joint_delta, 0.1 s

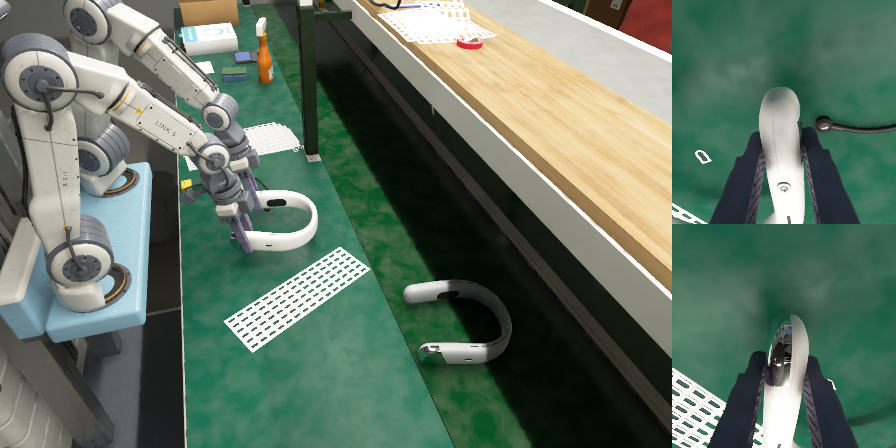R joints -14 4 137 -5 29 38, 590 -117 57, 20 1 -98, 33 94 7, 27. L joints -25 12 125 -1 29 17, 628 26 57, 21 -9 -97, 15 99 -6, 27. Torso joints 532. Camera 576 -911 766, 20 73 -65, 96 -26 0

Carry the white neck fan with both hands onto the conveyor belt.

R502494499506504492473 L501495499504505494473
